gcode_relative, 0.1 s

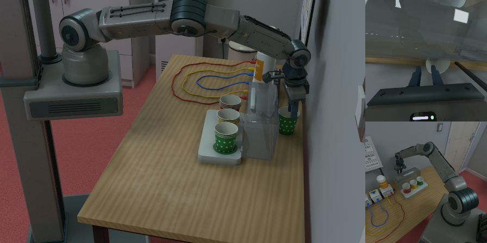R 727 -171 105, 15 12 -98, 9 99 14, 25. Base. Camera 163 -1371 856, 14 84 -53, 99 -15 2

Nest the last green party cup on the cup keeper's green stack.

G91 G1 X0.6 Y0.2 Z-6.2
